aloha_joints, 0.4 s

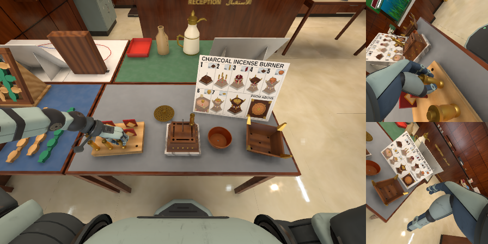R joints 165 1 -89 105 -77 -36 -20, 305 -471 418, 0 0 -100, 100 0 0, 81, tips 13 -11 103, 20 89 104, 5 90 105, -9 34 55. L joints 133 55 10 109 11 -31 -118, 412 280 74, 1 0 -100, -16 99 0, 13, tips 13 -26 104, 20 -51 105, 5 -52 105, -9 -34 50. Torso joints 695. Base. Head 0 55. Camera 125 1 657, 57 0 -82, 0 -100 0
[2.322, 0.961, 0.175, 1.896, 0.186, -0.532, -2.062, 0.16, 0.013, -0.026, 0.104, 0.020, -0.051, 0.105, 0.005, -0.052, 0.105, -0.009, -0.034, 0.050, 2.886, 0.023, -1.560, 1.834, -1.341, -0.635, -0.357, 1.00, 0.013, -0.011, 0.103, 0.020, 0.089, 0.104, 0.005, 0.090, 0.105, -0.009, 0.034, 0.055, 0.695, 0.000, 0.000, 0.000, 0.002, 0.966]

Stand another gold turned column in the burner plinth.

[2.362, 0.948, 0.202, 1.943, 0.212, -0.512, -2.015, 0.00, 0.015, -0.043, 0.098, 0.019, -0.043, 0.102, 0.004, -0.044, 0.101, -0.009, -0.035, 0.048, 2.885, 0.024, -1.560, 1.835, -1.341, -0.634, -0.360, 1.00, 0.013, -0.010, 0.103, 0.020, 0.089, 0.104, 0.005, 0.090, 0.105, -0.009, 0.034, 0.055, 0.695, 0.000, 0.000, 0.000, 0.000, 0.965]
